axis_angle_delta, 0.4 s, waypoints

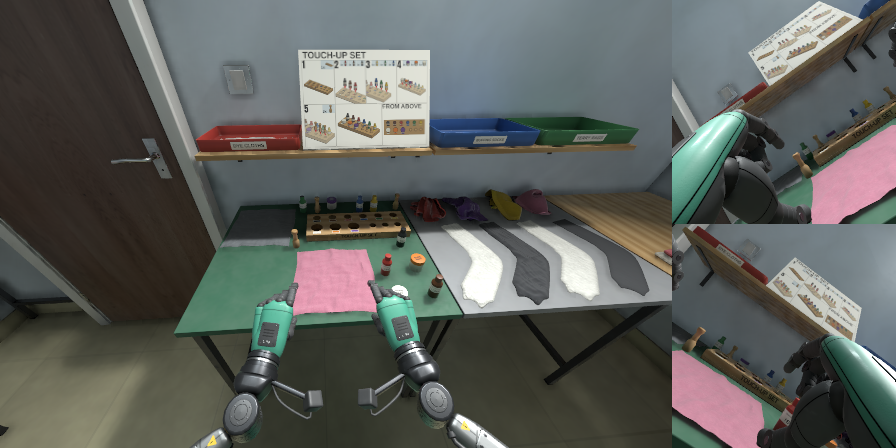R 481 -89 829, 80 19 -57, 56 14 82, 46, tips 15 5 124, 15 88 125, 6 44 74, -10 40 66, -21 39 60. L 472 100 831, 82 -10 -57, -57 6 -82, 46, tips 15 -5 124, 15 -88 125, 6 -44 75, -10 -40 66, -21 -39 59. Base. Head 0 28. Camera 153 0 1297, 81 0 -59, 0 -100 0

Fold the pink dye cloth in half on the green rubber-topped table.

right position: -0.3 -0.1 -5.9; rotation: -0.21 0.82 -0.54 0.1; gripper: 4.7; thumb: 0.0 -0.1 0.0; index: 0.0 0.1 0.0; middle: 0.0 0.0 -0.1; ring: 0.0 0.1 0.0; little: 0.0 0.0 0.0
left position: -0.3 0.2 -5.8; rotation: 0.34 0.92 0.22 0.1; gripper: 4.6; thumb: 0.0 0.0 0.0; index: 0.0 0.0 0.0; middle: 0.0 0.0 0.0; ring: 0.0 0.0 0.0; little: 0.0 0.0 0.0
base: 0.0 0.0 0.0
